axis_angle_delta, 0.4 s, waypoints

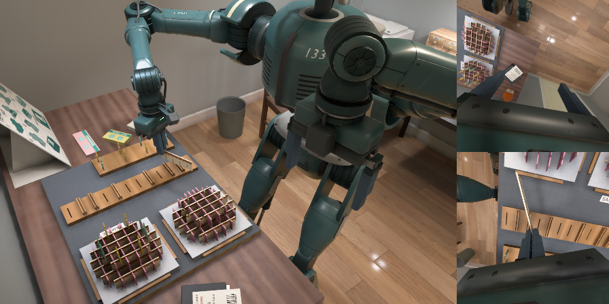R 365 -226 121, -2 8 -100, 97 26 0, 1. L 395 284 382, 0 0 -100, 0 100 0, 110. Base. Camera 778 477 771, -53 -56 -64, -73 69 0

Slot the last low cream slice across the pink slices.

right position: 2.7 5.7 0.0; rotation: 0.00 0.01 1.00 26.3; gripper: 0.0
left position: 0.0 0.0 0.0
base: 0.0 0.0 0.0
